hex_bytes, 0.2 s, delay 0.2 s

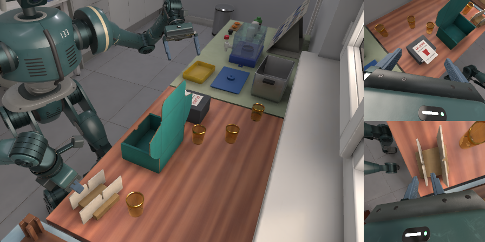R -263 639 482, 19 94 28, 83 0 -56, 32. L 35 508 1040, 25 67 -69, -96 10 -25, 110. Base. Camera 733, 3 63 77, 100 -5 0

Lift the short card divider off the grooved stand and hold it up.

7FB8028C7800800800B51800800800800800800000800800800
